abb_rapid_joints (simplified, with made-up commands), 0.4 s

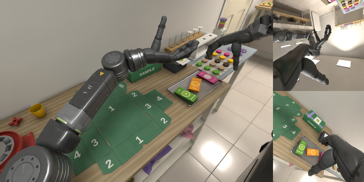R joints 37 92 14 122 96 -96 33, 345 -390 252, 0 0 -100, 100 0 0, 96, tips 15 -12 123, 21 106 124, 4 106 125, -13 107 122, -28 104 102. L joints 102 14 -79 83 3 41 -52, 437 -198 397, 2 -77 64, 61 52 60, 96, tips 15 12 123, 21 -106 124, 4 -106 125, -13 -107 122, -28 -104 102. Torso joints 226. Base. Camera 167 179 585, 57 -43 -70, -63 -77 -4
T_ROB_R: MoveAbsJ [37.0,91.9,13.7,122.4,95.8,-95.6,33.0], v10, fine, tool0;
T_ROB_R: g_MoveTo 96.0;
T_ROB_R: Set_thumb [14.9,-12.0,123.1];
T_ROB_R: Set_index [21.1,105.6,124.2];
T_ROB_R: Set_middle [3.9,106.3,125.3];
T_ROB_R: Set_ring [-12.5,106.7,121.6];
T_ROB_R: Set_little [-28.2,104.3,102.2];
T_ROB_L: MoveAbsJ [101.6,14.0,-79.5,82.6,2.7,40.5,-51.8], v10, fine, tool0;
T_ROB_L: g_MoveTo 96.0;
T_ROB_L: Set_thumb [15.1,12.0,123.1];
T_ROB_L: Set_index [21.1,-105.7,124.2];
T_ROB_L: Set_middle [4.0,-106.2,125.3];
T_ROB_L: Set_ring [-12.6,-106.9,121.6];
T_ROB_L: Set_little [-28.2,-104.4,102.2];
Set_torso [226.2];
Set_base [0.0,0.0,0.0];

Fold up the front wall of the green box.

T_ROB_R: MoveAbsJ [37.3,91.5,13.4,122.6,95.5,-95.8,33.1], v10, fine, tool0;
T_ROB_L: MoveAbsJ [102.0,13.9,-82.9,81.8,32.3,22.2,-44.0], v300, fine, tool0;
Set_torso [227.5];
Set_base [0.1,-0.1,0.0];
